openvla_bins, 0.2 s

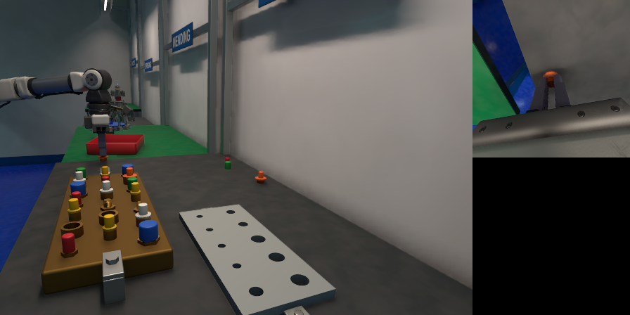R -428 -19 988, -3 97 23, 40 22 -89, 12. Base. Camera 256, 3 -97 -23

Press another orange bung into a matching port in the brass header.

134 117 113 128 128 128 0 128 128 128
